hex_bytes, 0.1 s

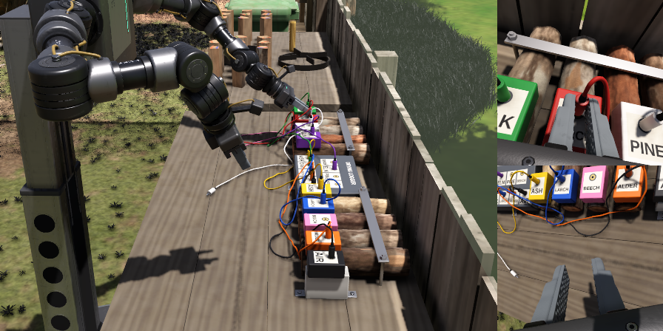R -16 556 1252, 35 85 40, 30 30 -90, 27. L 204 725 2053, 82 58 -3, -3 0 -100, 13. Base. Camera 1701, 0 42 91, 100 0 0

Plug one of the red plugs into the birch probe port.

800800800800800800C237DB801821800800800FFF800800800
